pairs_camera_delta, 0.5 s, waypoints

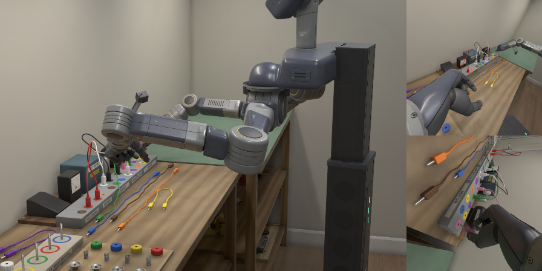R -226 35 2393, -69 54 48, -41 25 -88, 0, tips 18 35 124, 16 57 126, 7 45 63, -10 43 55, -22 42 50. L -168 57 1623, 49 57 66, 72 16 -68, 14, tips 15 -26 124, 15 -67 125, 7 -44 74, -10 -40 66, -21 -39 59. Base. Camera 681, 0 -97 -24

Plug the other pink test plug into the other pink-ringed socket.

R: position x=-3 y=+5 z=+5 rotation rx=+2.7 ry=-0.4 rz=+1.4 grip=-1 thumb thumb_x=+0 thumb_y=+17 thumb_z=-6 index index_x=+3 index_y=-18 index_z=-7 middle middle_x=+0 middle_y=+1 middle_z=-1 ring ring_x=+0 ring_y=+0 ring_z=+0 little little_x=+1 little_y=+0 little_z=+0 | L: position x=+0 y=+0 z=+0 grip=-1 thumb thumb_x=+0 thumb_y=-1 thumb_z=+0 index index_x=+0 index_y=+0 index_z=+0 middle middle_x=+0 middle_y=+0 middle_z=-1 ring ring_x=+0 ring_y=+0 ring_z=-1 little little_x=+1 little_y=+0 little_z=-1 | base forward=+0 left=+0 turn_left=+0.0
